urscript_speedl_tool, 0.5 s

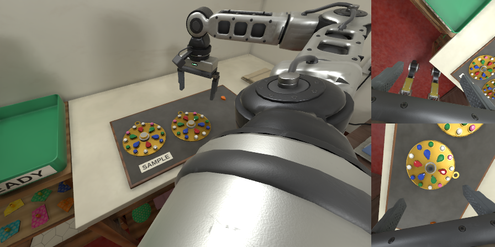R 39 313 473, 0 100 0, -86 0 51, 110. L -359 161 141, 0 100 0, 50 0 87, 110. Base. Head -60 45. Camera 1250, 0 71 71, 100 0 0

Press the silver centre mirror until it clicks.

halt
